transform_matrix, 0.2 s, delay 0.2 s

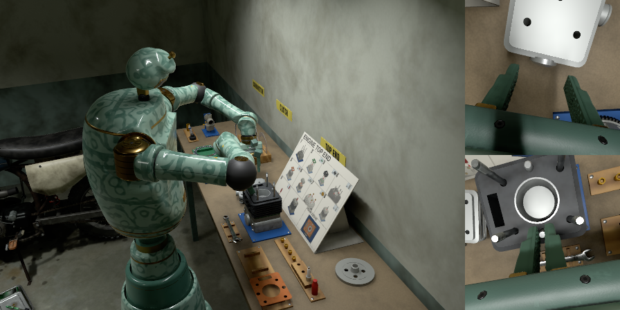R 396 -1 166, 36 10 -93, 27 -96 0, 8. L 404 308 79, 2 -26 -96, -100 -3 -1, 58. Base. Camera 380 -1330 976, -3 89 -45, 100 0 -6
right matrix: 0.893 0.268 0.362 0.396 0.250 -0.963 0.097 -0.001 0.375 0.003 -0.927 0.166; gripper: 0.008
left matrix: 0.024 -1.000 0.015 0.404 -0.965 -0.027 -0.262 0.308 0.263 -0.008 -0.965 0.079; gripper: 0.058
base: 0.000 0.000 0.000

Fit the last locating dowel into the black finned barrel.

right matrix: 0.892 0.269 0.363 0.396 0.250 -0.963 0.098 0.000 0.376 0.004 -0.927 0.159; gripper: 0.000
left matrix: 0.024 -1.000 0.015 0.403 -0.965 -0.027 -0.262 0.308 0.263 -0.008 -0.965 0.079
